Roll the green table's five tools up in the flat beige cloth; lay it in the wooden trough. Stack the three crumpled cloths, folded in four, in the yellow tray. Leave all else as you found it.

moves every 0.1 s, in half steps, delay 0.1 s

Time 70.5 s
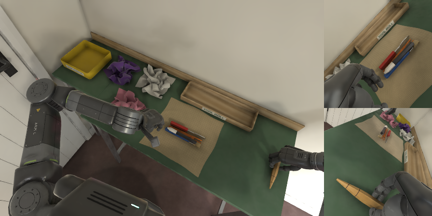C558 R621687305500600500416500554016t514531625i523562626m506562626r490543556l478542551e600647233 L495674335497600496431495427030t515476625i524431625m506431626r490459566l478461560e406635348

R450466520497524498500
R438480525495528496500
R431490528495530496500
R429490527495532496500
R431490525495532496500e503494487
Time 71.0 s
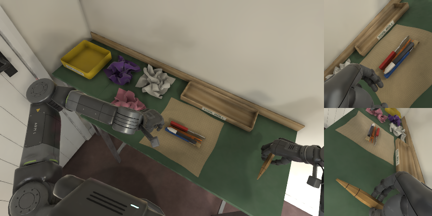C558 R607680311502600496431504572016t515531625i524562626m506562626r490543556l478542551e601646226 L495674335497600496431495427030t515476625i524431625m506431626r490459566l478461560e406635348

R431490528495532496500e501492496
R431490528497532498500e500490503
R431492528497532498500
R432492526495532496500
R432492526495532496500
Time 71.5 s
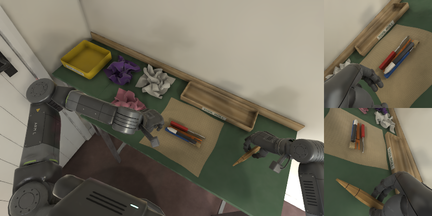C558 R591679317504600492451509586016t515531625i524562626m506562626r490543556l478542551e601644226 L495674335497600496431495427030t515476625i524431625m506431626r490459566l478461560e406635348

R431490528495532496500
R431492528495532496500
R434494527496532499500
R436496524494532501500
R436498524494532501500e486486547
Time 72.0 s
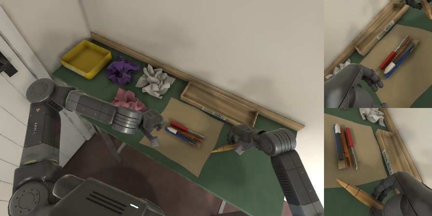C558 R573677325503599486479514597016t515531625i524562626m506562626r490543556l478542551e599642236 L495674335497600496431495427030t515476625i524431625m506431626r490459566l478461560e406635348

R436498524494532501500
R436498524494532501500
R437500523494532501500
R436498524494532501500
R438498525494532501500
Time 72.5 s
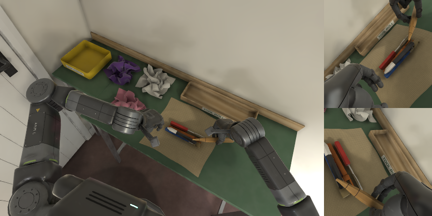C558 R557678330497598480506520598016t515531625i524562626m506562626r490543556l478542551e594640249 L495674335497600496431495427030t515476625i524431625m506431626r490459566l478461560e406635348

R439498524494530501500
R439500524496530499500
R437500523496532499500e459486560
R440500522494532501500e458486558
R445504519494528501500e458492551
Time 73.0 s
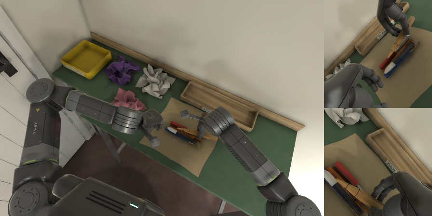C558 R543678336492597477530524592016t515531625i524562626m506562626r490543556l478542551e587638261 L495674335497600496431495427030t515476625i524431625m506431626r490459566l478461560e406635348

R454512518494526501500t503515495e463500545
R470516513496518502500 Le500494500
R485518506496512502500
R494510501
hold
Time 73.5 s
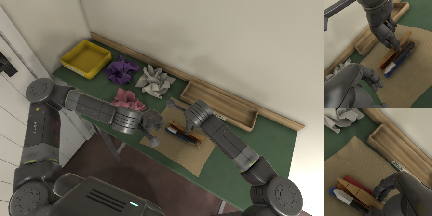C558 R532682340486596474547529583016t516531625i525562626m506562626r490543556l478542551e578638271 L495674336497600496431495427030t515476625i524431625m506431626r490459566l478461560e406634348

hold
hold
Rt501515496i498492497
hold
hold
R502498497
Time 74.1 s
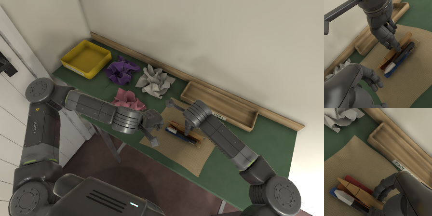C558 R532682340486596474547529583016t515531625i524562625m506562626r490543556l478542551e579638271 L495674335497600496431495427030t515476625i524431625m506431626r490459566l478461560e406634348

hold
hold
hold
R500500497
R500502497
R500506497
